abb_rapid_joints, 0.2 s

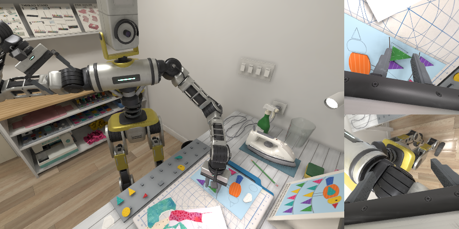R joints 137 96 -72 134 -16 105 -139, 127 -241 1264, -8 55 -83, 48 -71 -52, 110. L joints 33 39 -41 84 49 -90 -23, 459 283 813, 0 -1 -100, -75 -66 1, 39. Torso joints 476. Base. Camera 832 -7 1489, -81 24 -54, 29 96 -2
T_ROB_R: MoveAbsJ [137.0,95.8,-72.3,134.3,-16.0,105.4,-138.9], vmax, fine, tool0;
T_ROB_R: g_MoveTo 110.0;
T_ROB_L: MoveAbsJ [33.0,38.6,-40.8,83.6,49.3,-89.7,-23.0], vmax, fine, tool0;
T_ROB_L: g_MoveTo 39.2;
Set_torso [476.3];
Set_base [0.0,0.0,0.0];

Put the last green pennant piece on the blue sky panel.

T_ROB_L: MoveAbsJ [32.8,38.5,-40.9,82.2,48.9,-88.4,-24.1], vmax, fine, tool0;
T_ROB_L: g_MoveTo 34.2;
